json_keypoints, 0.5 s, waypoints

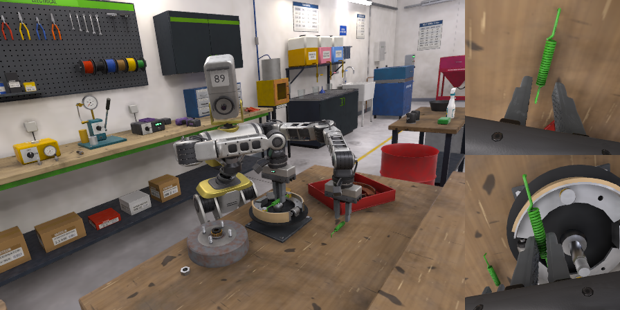R 475 -23 130, 3 0 -100, -95 -32 -3, 11. L 572 169 41, 0 0 -100, -95 -33 0, 26. Base. Camera 1226 -518 567, -88 39 -28, 43 90 -10
{"right": {"points": [471.5, -23.1, 250.1, 489.5, -17.8, 130.5, 460.0, -27.9, 129.7]}, "left": {"points": [572.2, 169.1, 160.6, 550.7, 161.1, 40.6, 594.1, 176.2, 40.6]}, "base": [0.0, 0.0, 0.000]}

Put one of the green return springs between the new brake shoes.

{"right": {"points": [459.8, 22.5, 237.2, 475.6, 27.6, 117.6, 451.3, 19.3, 116.8]}, "left": {"points": [572.3, 169.0, 160.4, 550.6, 161.0, 40.4, 594.0, 176.1, 40.4]}, "base": [0.1, 0.0, 0.000]}
